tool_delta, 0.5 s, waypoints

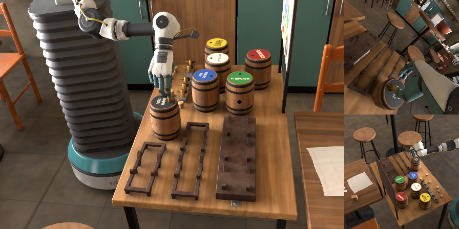R -82 709 1076, -2 100 2, -20 1 -98, 34, tips 15 22 125, 24 71 125, 6 71 125, -10 41 65, -22 40 58. Base. Camera 918, -6 60 79, 100 10 0

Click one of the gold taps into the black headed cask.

R500511517500500500499t500500500i500500500m500500500r500500501l501499502
